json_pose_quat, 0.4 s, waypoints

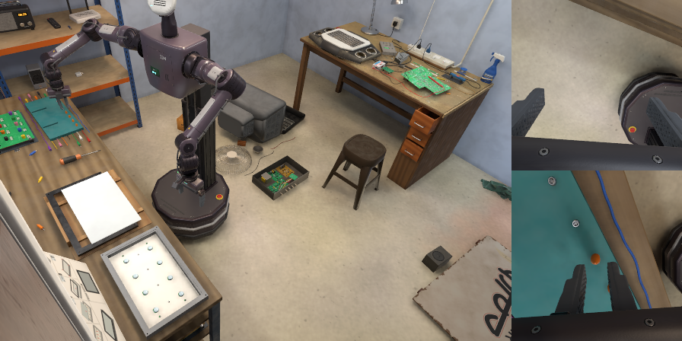R 334 -634 824, 0 0 -100, -82 58 0, 22. L 439 455 897, 0 0 -100, 0 -100 0, 110. Base. Camera 1171 1216 2069, -62 -38 -69, -58 81 7
{"right": {"position": [0.334, -0.634, 0.824], "rotation": [0.002, -0.460, 0.888, 0.001], "gripper": 0.022}, "left": {"position": [0.439, 0.455, 0.897], "rotation": [0.000, 1.000, 0.000, -0.001], "gripper": 0.110}, "base": [0.000, 0.000, 0.000]}

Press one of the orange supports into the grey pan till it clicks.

{"right": {"position": [0.336, -0.637, 0.791], "rotation": [-0.002, -0.461, 0.888, 0.002]}}
